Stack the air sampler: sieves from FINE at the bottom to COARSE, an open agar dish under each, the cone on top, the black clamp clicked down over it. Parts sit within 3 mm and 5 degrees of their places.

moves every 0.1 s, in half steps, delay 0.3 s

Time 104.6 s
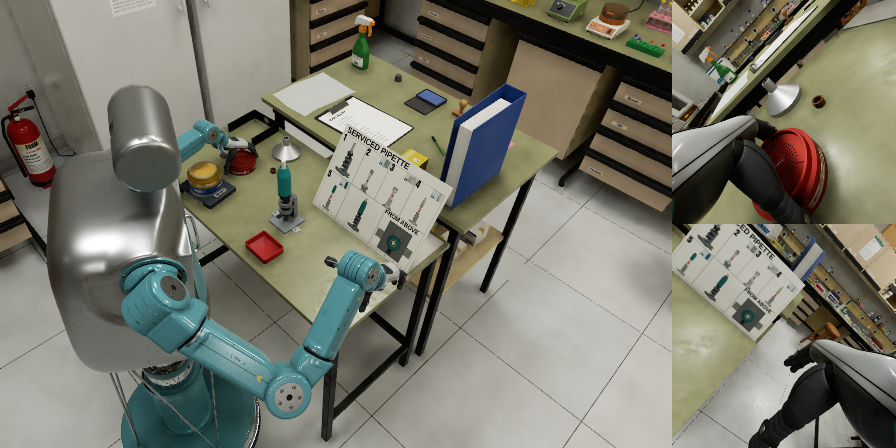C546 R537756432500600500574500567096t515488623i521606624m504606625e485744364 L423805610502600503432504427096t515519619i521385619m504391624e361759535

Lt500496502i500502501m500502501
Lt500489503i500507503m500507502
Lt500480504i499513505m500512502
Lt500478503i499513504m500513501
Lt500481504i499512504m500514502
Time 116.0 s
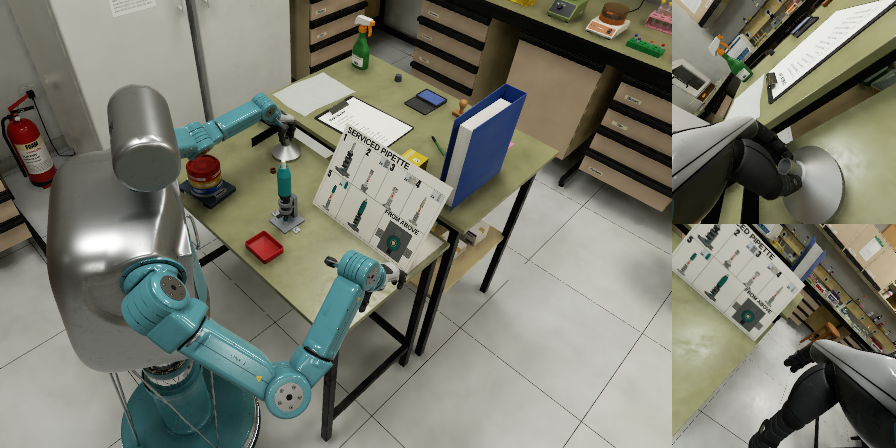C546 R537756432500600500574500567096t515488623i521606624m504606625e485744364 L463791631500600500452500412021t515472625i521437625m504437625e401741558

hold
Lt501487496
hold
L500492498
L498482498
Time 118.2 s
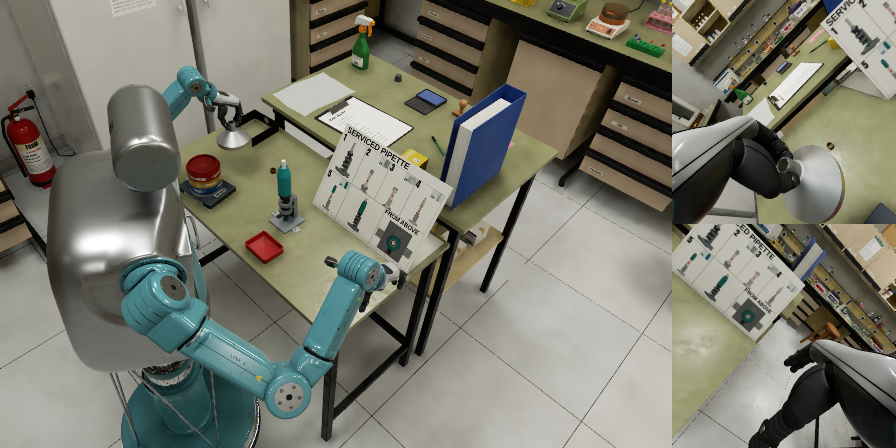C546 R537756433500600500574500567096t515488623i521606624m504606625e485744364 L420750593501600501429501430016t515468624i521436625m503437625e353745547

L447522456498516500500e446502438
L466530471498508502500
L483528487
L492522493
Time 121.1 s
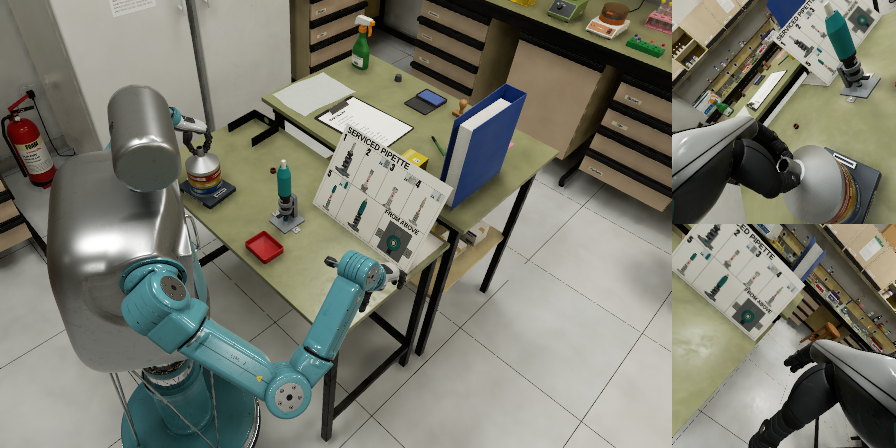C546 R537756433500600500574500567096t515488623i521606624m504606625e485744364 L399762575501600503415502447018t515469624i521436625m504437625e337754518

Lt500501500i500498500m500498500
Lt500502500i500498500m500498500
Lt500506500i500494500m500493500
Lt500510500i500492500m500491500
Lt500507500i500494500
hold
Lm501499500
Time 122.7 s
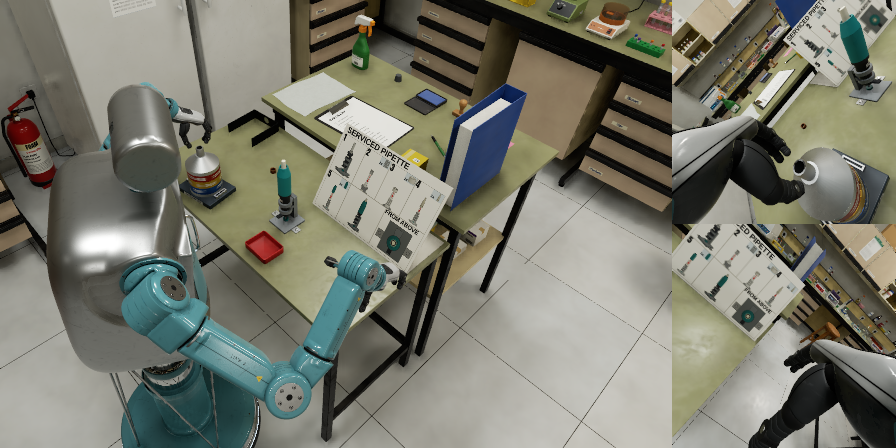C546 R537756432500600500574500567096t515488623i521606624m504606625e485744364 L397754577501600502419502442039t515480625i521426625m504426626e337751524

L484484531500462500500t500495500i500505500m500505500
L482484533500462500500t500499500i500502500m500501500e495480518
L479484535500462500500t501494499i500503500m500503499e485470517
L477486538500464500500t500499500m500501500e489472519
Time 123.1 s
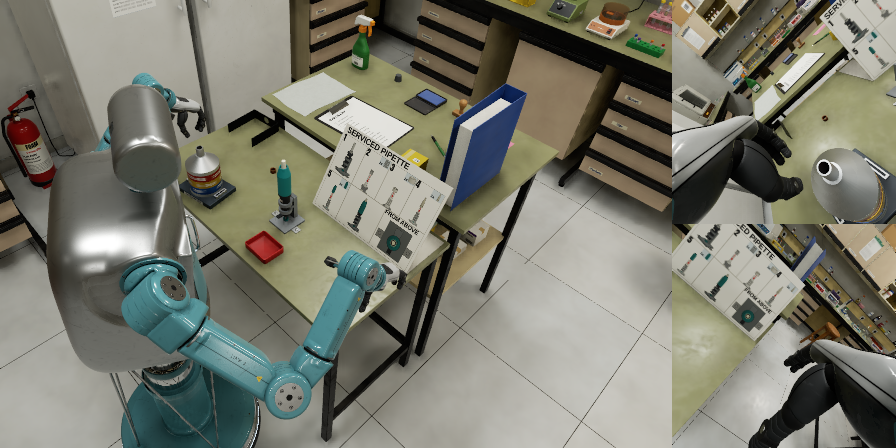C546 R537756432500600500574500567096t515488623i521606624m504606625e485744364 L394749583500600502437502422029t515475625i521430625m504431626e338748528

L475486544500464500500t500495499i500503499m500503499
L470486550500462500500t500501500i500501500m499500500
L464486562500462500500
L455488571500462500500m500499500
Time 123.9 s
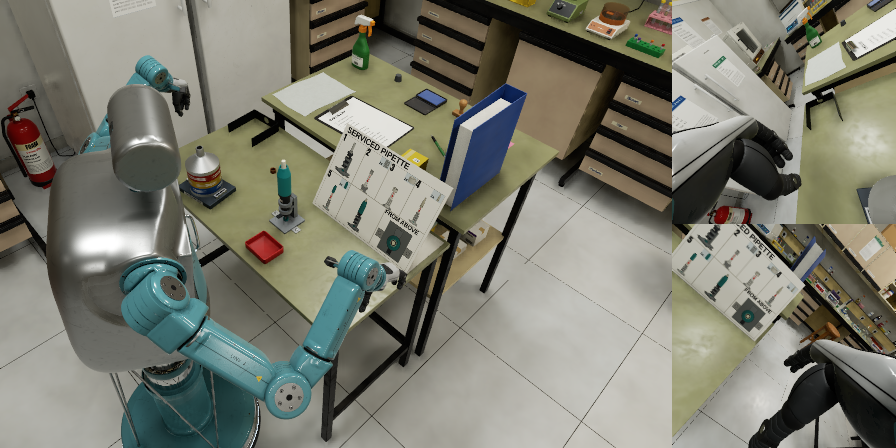C546 R537756432500600500574500567096t515488623i521606624m504606625e485744364 L381743604500600501489501401021t515471624i521435625m504435625e338739539

L458508561500462502500e508474527
L462508553502462500500
L469506546502466500500
L475504536502472502500
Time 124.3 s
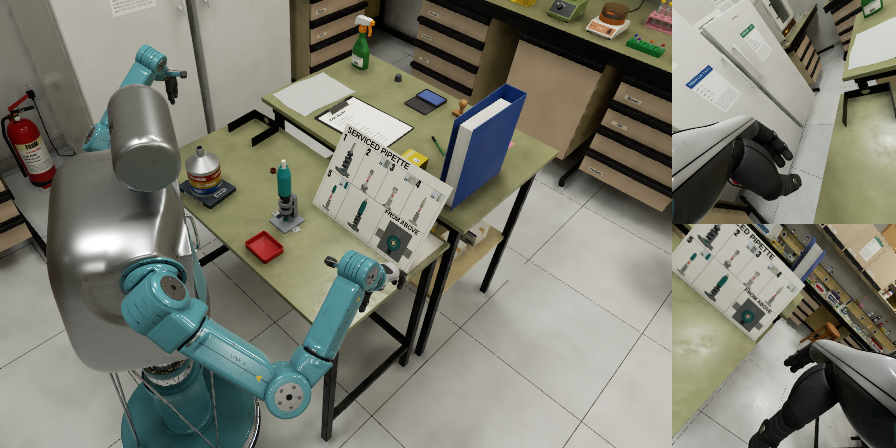C546 R537756433500600500574500567096t515488623i521606624m504606625e485744364 L370743621500600501517501401022t515471624i521435625m504435625e340735545

L482504525502482502500
L489502515500488500500
L495500508500494500500
L500500502
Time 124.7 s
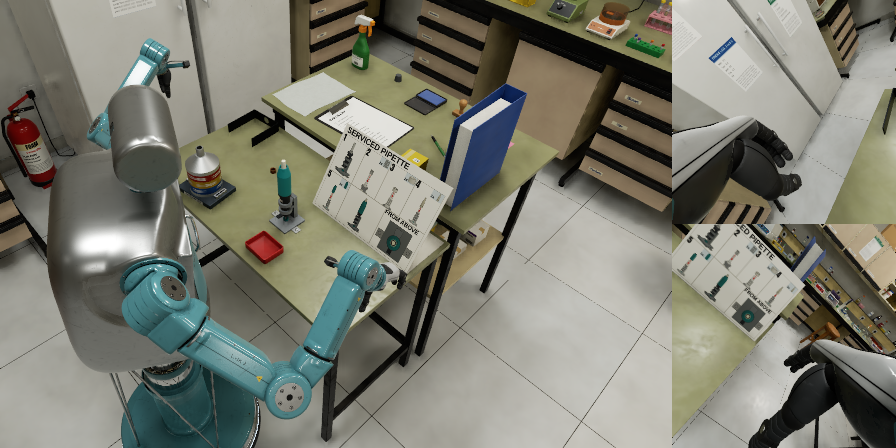C546 R537756433500600500574500567096t515488623i521606624m504606625e485744364 L362744631500600501541501409022t515471624i521435625m504435625e343730550

hold
hold
hold
B497505494
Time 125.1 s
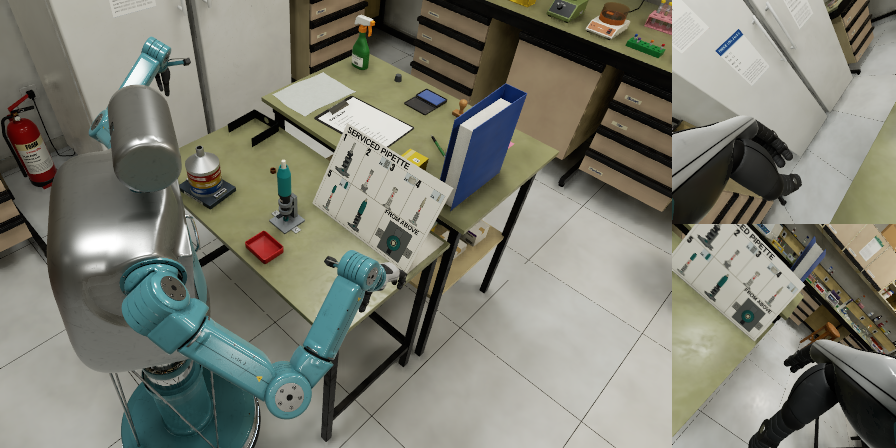C546 R537756432500600500574500567096t515488623i521606624m504606625e485744364 L361744633500600501546501411022t515471624i521435625m504435625e344729551

B492514484
B487523473
B483532463
B479540454
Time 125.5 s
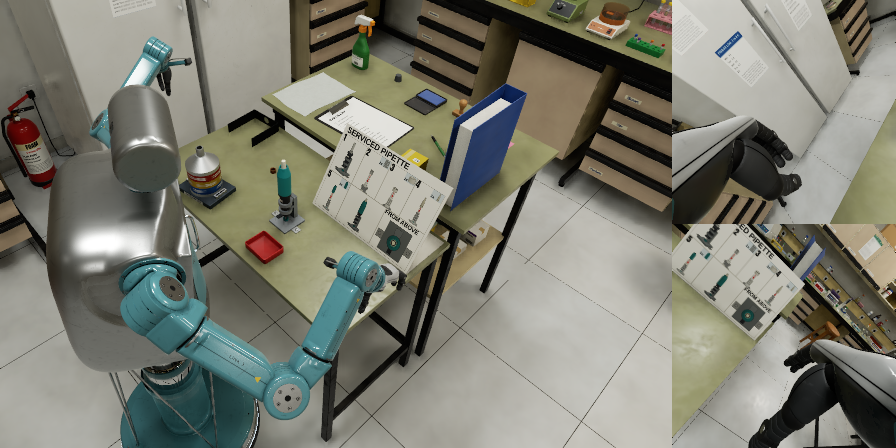C546 R536756431500600500575500566096t515488623i521606624m504606625e484744364 L363744634499600501545502411022t515471624i521435625m504435625e344729552

B475547447
B473552441
B472556437
B471557434
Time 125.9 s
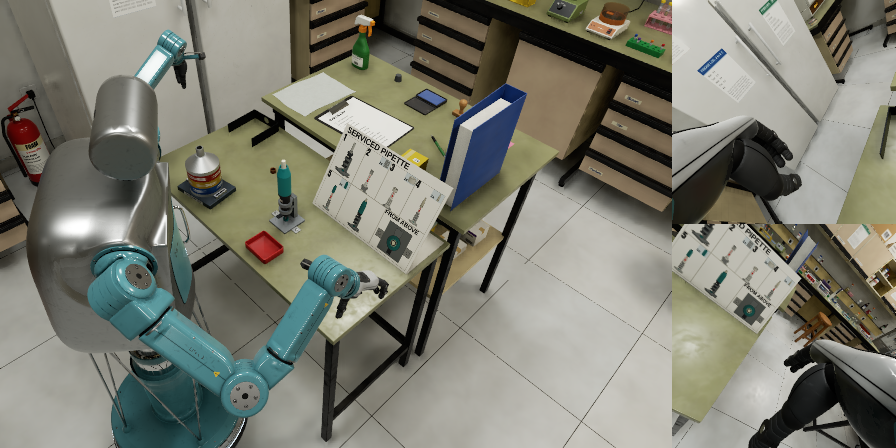C546 R522756426500600500583500556096t515488623i521606624m504606625e464744364 L375744648500600501533501406022t515471624i521435625m504435625e346729567

B471557434
B472556436
B474553440
B476547446
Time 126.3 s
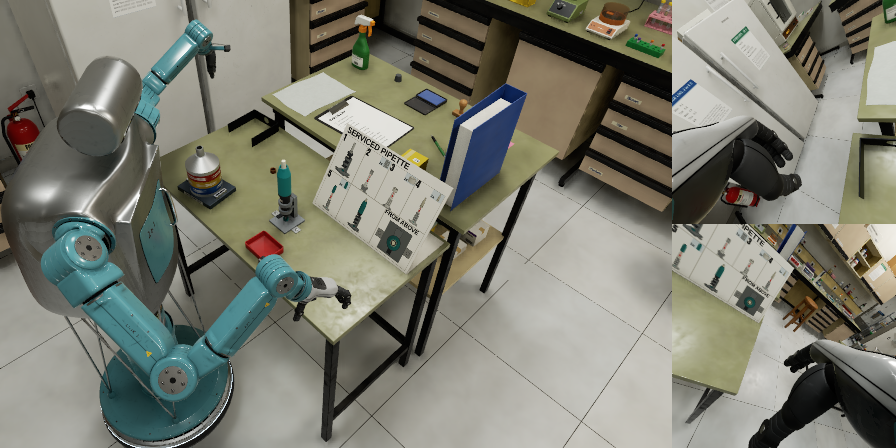C546 R501756421500600500591500541096t515488623i521606624m504606625e430744371 L395745665500600501517501401022t515471624i521435625m504435625e354729593

B478541453
B482533461
B487525470
B491516481
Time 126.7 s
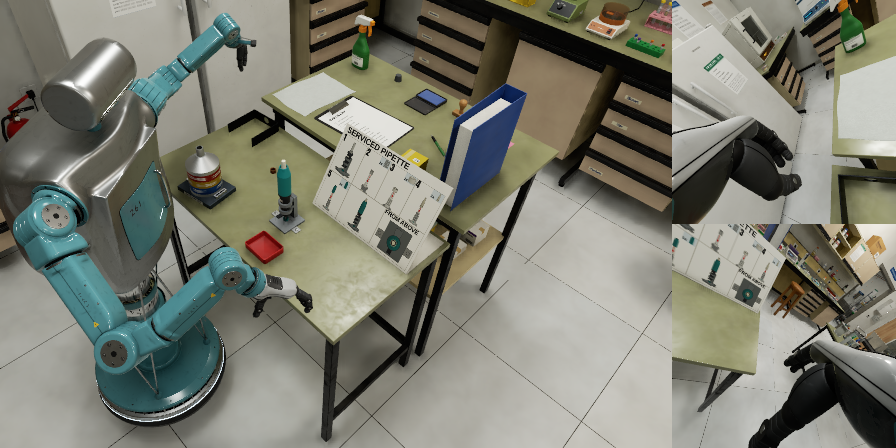C546 R476756420500600500598500522096t515488623i521606624m504606625e399744384 L422745681500600501496501400022t515471624i521435625m504435625e366729616

hold
hold
hold
hold
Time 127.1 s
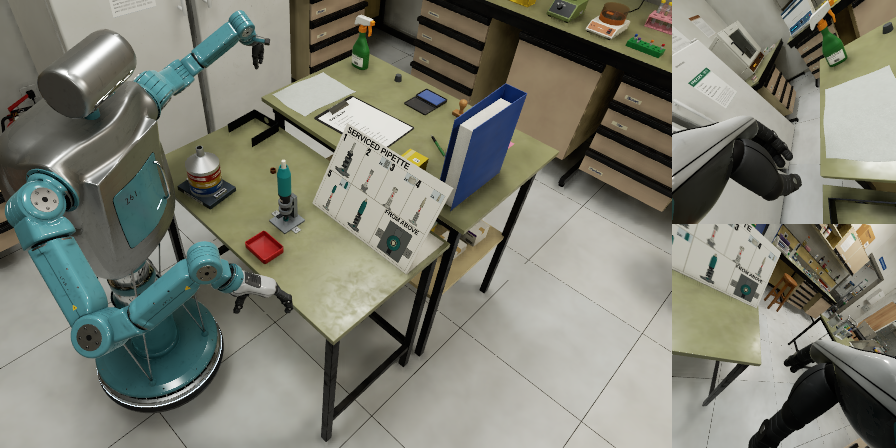C546 R466756421500600500599500514096t515488623i521606624m504606625e385744393 L434745685500600501488501401022t515471624i521435625m504435625e374729627

hold
hold
hold
L498506500500496500500
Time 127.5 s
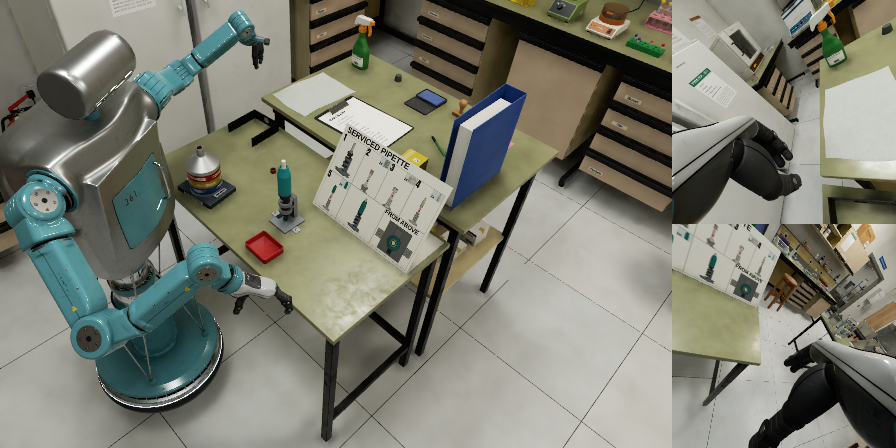C546 R467756420500600500599500514096t515488623i521606624m504606625e385744392 L434745685500600501488501401022t515471624i521435625m504435625e374729627

L496514502500492500500
L492526501500484500500
L488540501500476500500
L482564501500468500500
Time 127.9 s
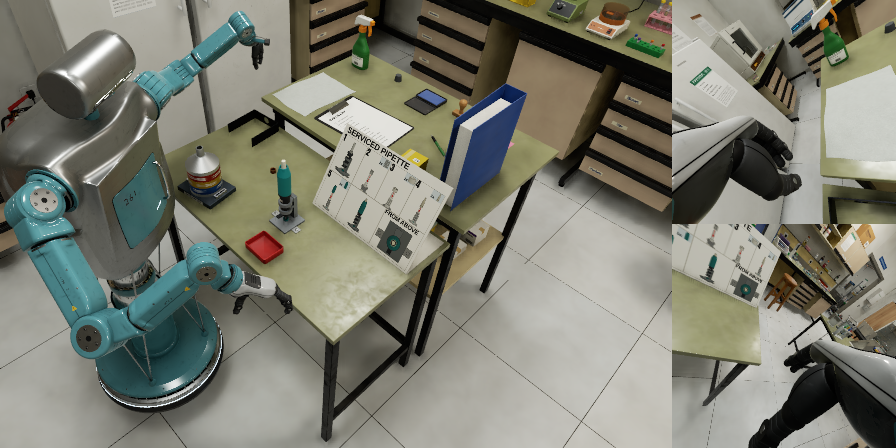C546 R466756420500600500599500514096t515488623i521606624m504606625e385744393 L433745685500600501490501401022t515471624i521435625m504435625e374730627

L476580502500464500500
L476582500498464500500
L480572499498464500500e501518490
L484556499500462500500
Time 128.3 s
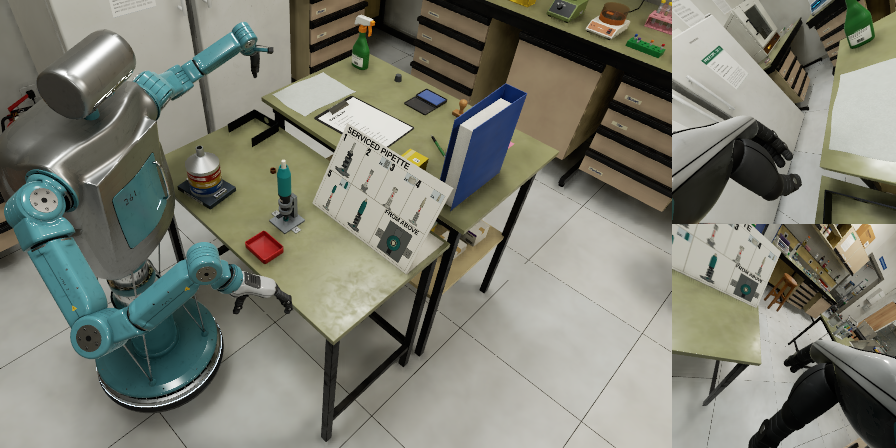C546 R466756420500600500599500514096t515488623i521606624m504606625e385744393 L430756685500600501510501400022t515471624i521435625m504435625e373733626

L488542499500462500500
L494534500500464500500
L496530500500464500500
L496526500500464500500
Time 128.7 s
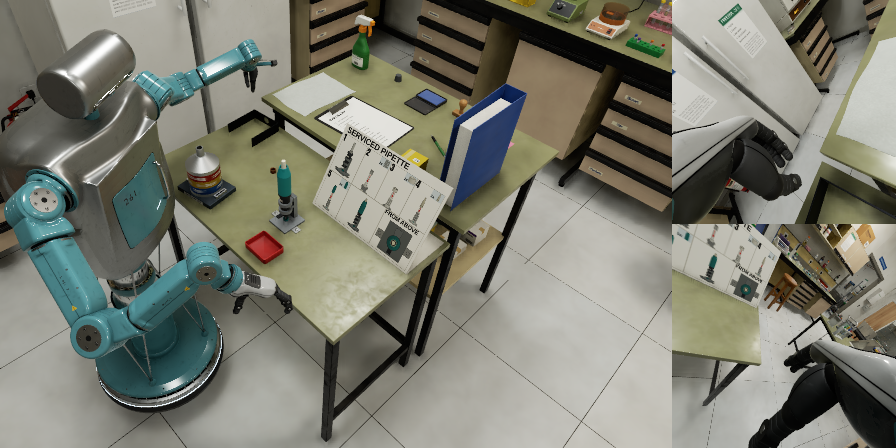C546 R466756420500600500599500514096t515488623i521606624m504606625e385744393 L426771685500600500537500407022t515471624i521435625m504435625e374738623

L496524500500466500500
L496526500500470500500
L498528500500472500500
L498534500500476500500
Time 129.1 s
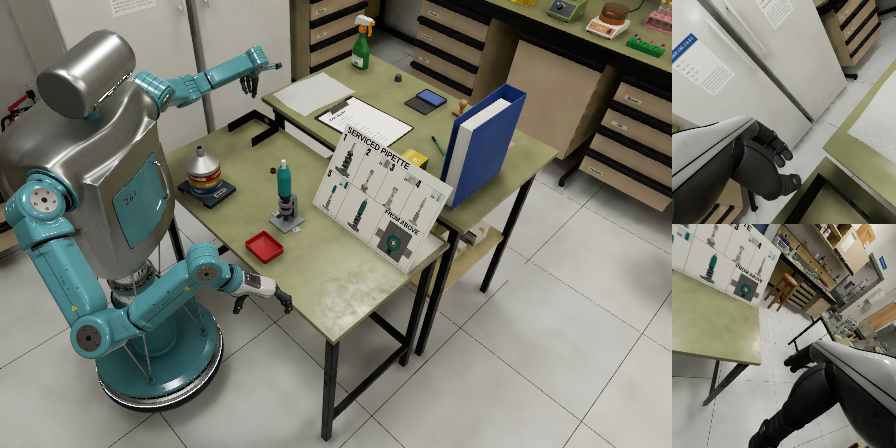C546 R466756420500600500599500514096t515488623i521606624m504606625e385744393 L425777685500600500561500420022t515471624i521435625m504435625e380739622

L498536500500484500500
L498534500500490500500
L498528500
L500520500
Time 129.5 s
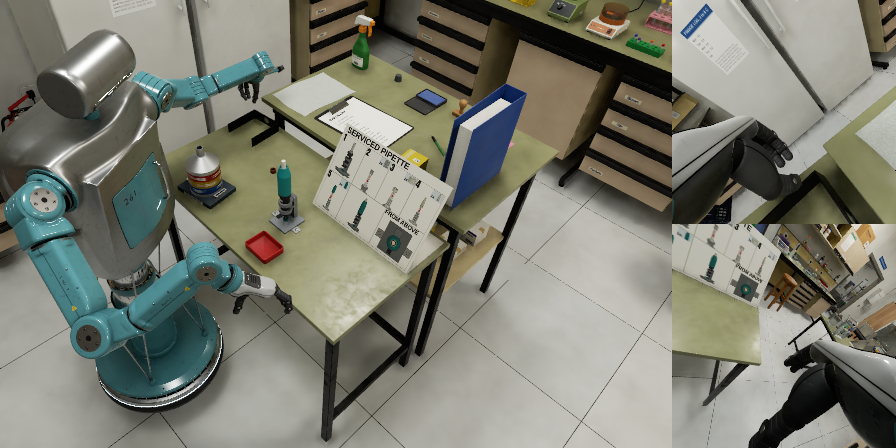C546 R466756420500600500599500514096t515488623i521606624m504606625e385744393 L424784685500600500575500434022t515471624i521435625m504435625e386740622

L500512500
hold
L500502500
hold
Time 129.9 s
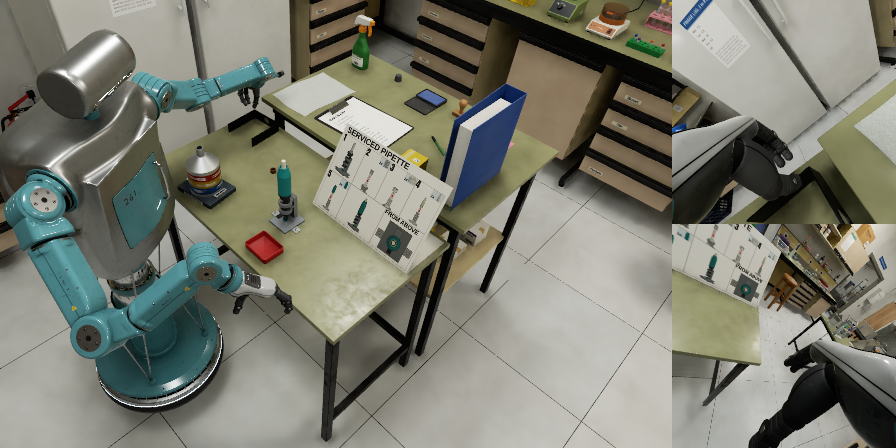C546 R466756420500600500599500514096t515488623i521606624m504606625e385744393 L424789685500600500577500436022t515471624i521435625m504435625e388741620

hold
L500504500
L500512500
L500524500
L500534500
L502538500
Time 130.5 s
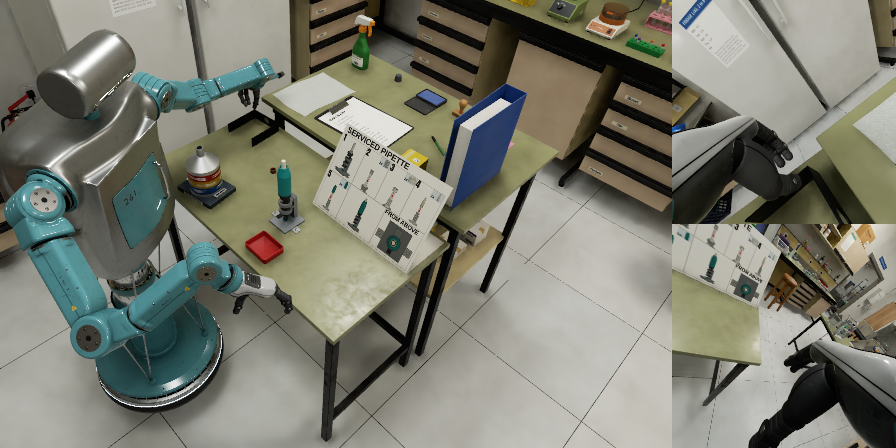C546 R466756420500600500599500514096t515488623i521606624m504606625e385744393 L424790685500600500577500436022t515471624i521435625m504435625e388741620

L502538502
L502528502
L504516502
L502508502
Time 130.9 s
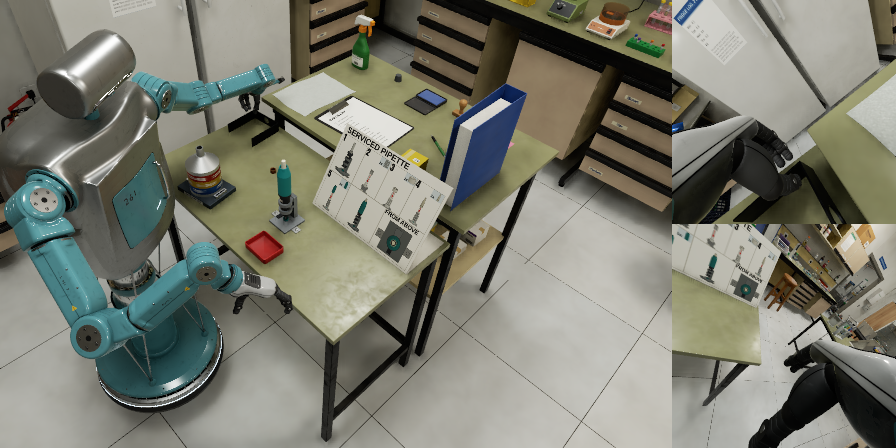C546 R466756420500600500599500514096t515488623i521606624m504606625e385744393 L424796685500600500577500436022t515471624i521435625m504435625e390743619

hold
hold
Lt500498500i500502500m500502500
Lt500496500i500505500m500504500
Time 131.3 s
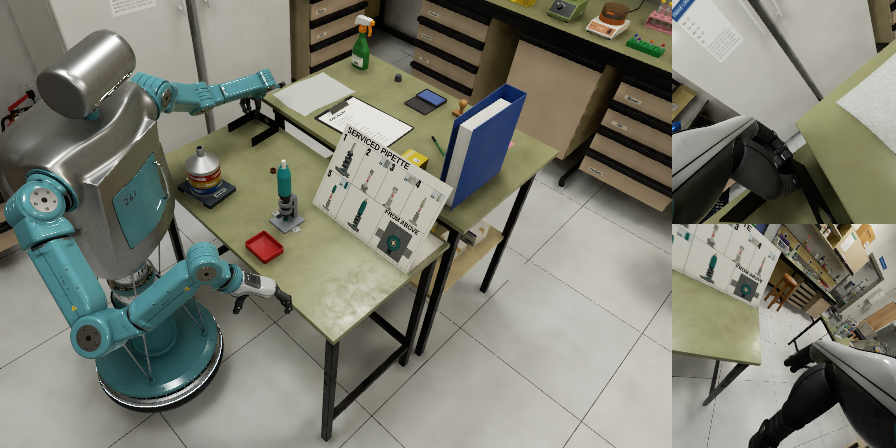C546 R466756420500600500599500514096t515488623i521606624m504606625e385744393 L425801685500600500577500436022t515471624i521435625m504435625e392743618

Lt500496500m500504500
Lt500496500i500505500m500505500
Lt500496500i500505500m500505500
Lt500496500i500505500m500505500
Lt500496500i500505500m500505500
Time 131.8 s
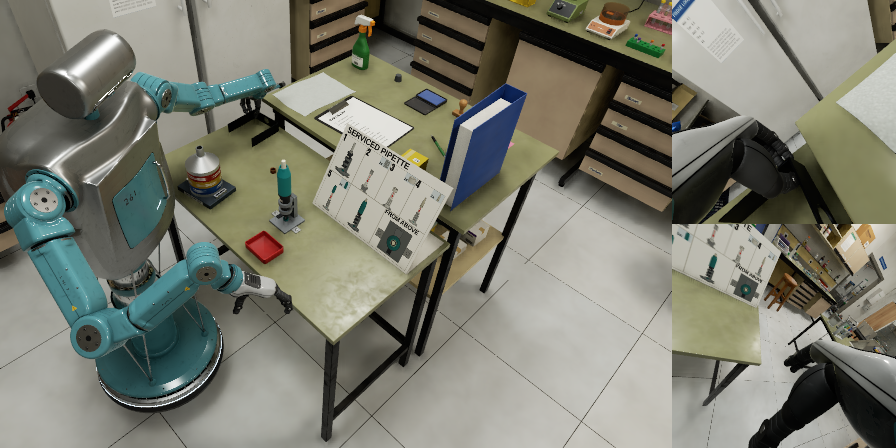C546 R466756420500600500599500514096t515488623i521606624m504606625e385744393 L425801685500600500577500436015t515468624i521439625m504438625e392743618

Lt500496500i500505500m500505500
Lt500496500i500506500m500505500
Lt500496500m500504500
Lt500492497i499507497m500503498
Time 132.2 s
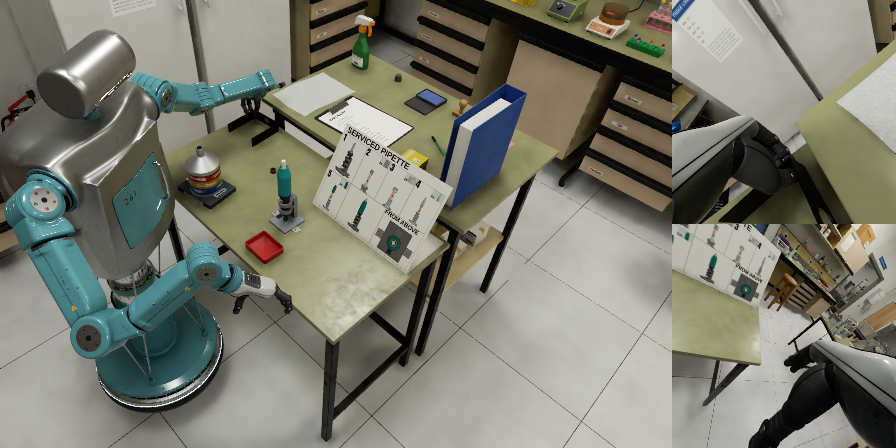C546 R466756420500600500599500514096t515488623i521606624m504606625e385744393 L425801685500600500577500436005t516464624i521444626m504444625e392743618

Lt503474488i498517491m501508495
Lt506460476i498526484m501513492
Lt506458472i496528482m501514491
Lt506458473i494528483m500515492
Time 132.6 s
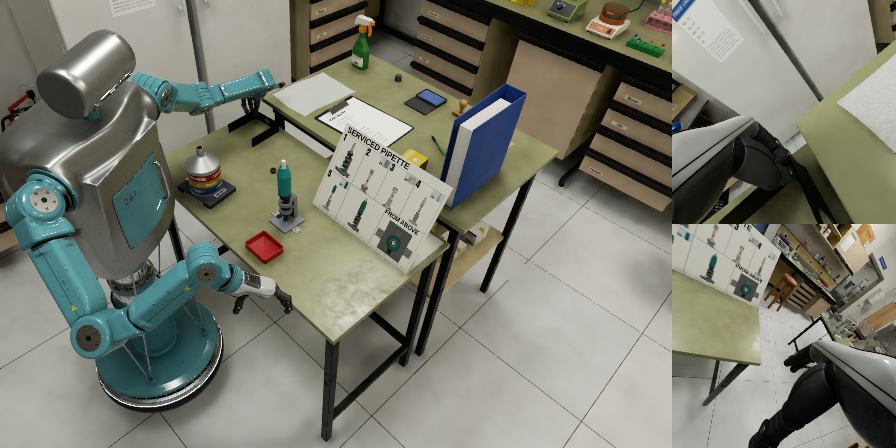C546 R466756420500600500599500514096t515488623i521606624m504606625e385744393 L425801685500600500577500436000t515462625i521448626m504447626e392743618

Li496529482m500515491
hold
hold
L500488500
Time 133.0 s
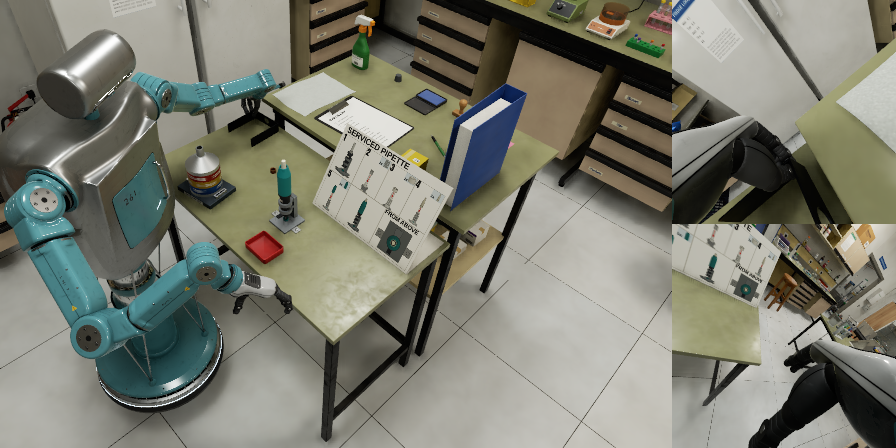C546 R466756420500600500599500514096t515488623i521606624m504606625e385744393 L425801685500600500577500436000t515459623i521449625m503448625e392743618

L498476502
L492456501502500498500e473490512
L486440501504500494500
L474428502511500485500
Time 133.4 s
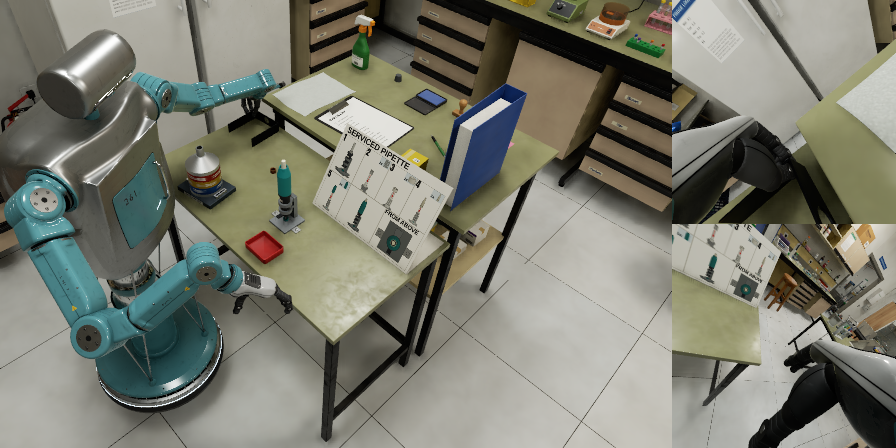C546 R466756420500600500599500514096t515488623i521606624m504606625e385744393 L425800685500600500577500436000t515459624i521449625m504448625e391743618

L462424501518502477500
L452424503522502474500
L448426502522500474500
L444428502522500474500
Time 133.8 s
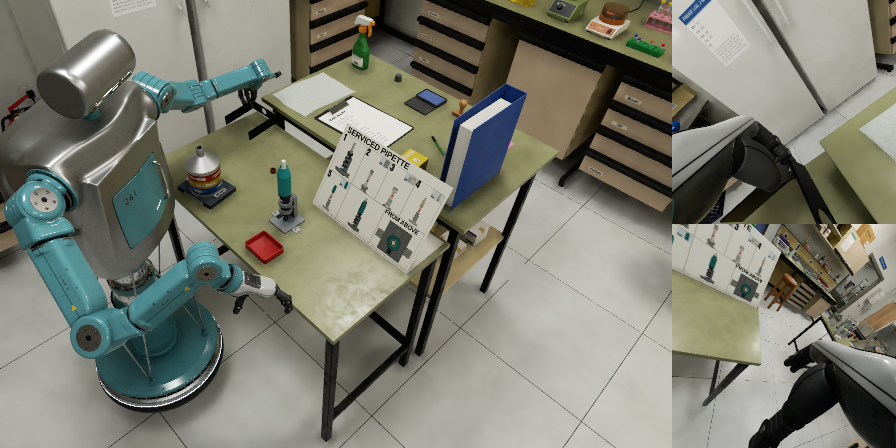C546 R466756420500600500599500514096t515488623i521606624m504606625e385744393 L422788686506600505577499436000t515460624i521449625m504448625e382743620

L440430500522500474500
L436432495520500473500e432516467
L434434493520502473500e435516461
L430434491522502474500e441518456
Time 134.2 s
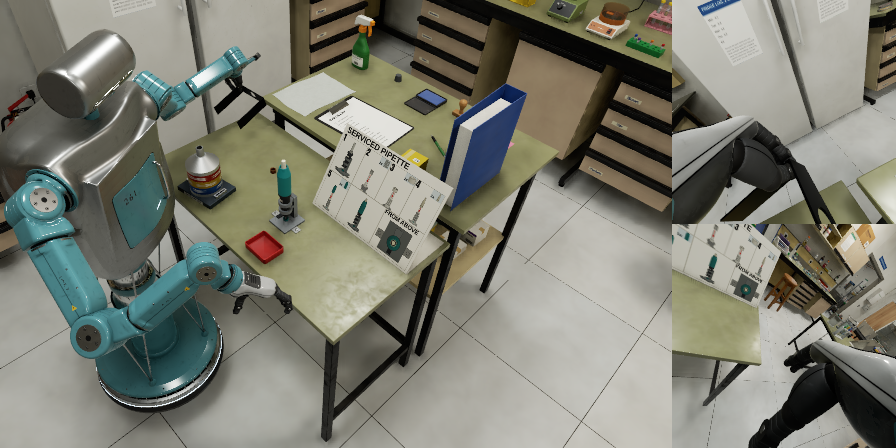C546 R466756420500600500599500514096t515488623i521606624m504606625e385744393 L411772687525594522575495434000t515460624i521449625m504448625e364748615

L427434489522500474500e447520452
L427434487520500471500e453518451
L427436487520500471500
L435444487518500477500
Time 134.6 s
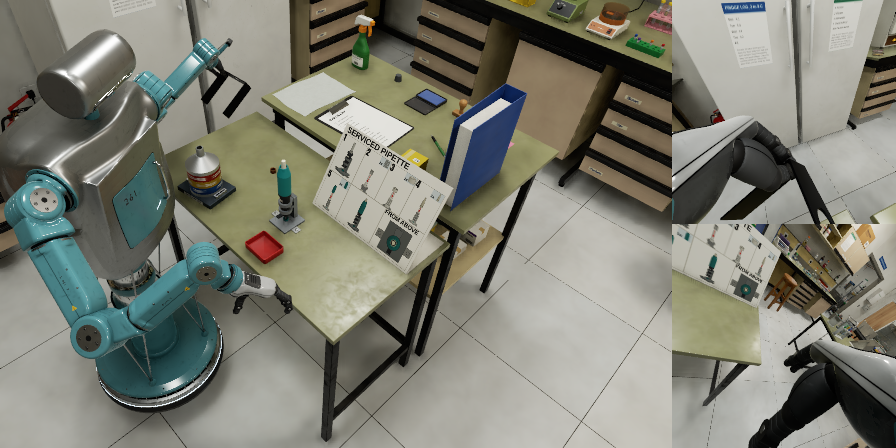C546 R466756420500600500599500514096t515488623i521606624m504606625e385744393 L398756686544582536573491433000t515460624i521449625m504448625e350752606

L447454488513502481500
L462468493509502487500
L476482496505500490500
L490492499
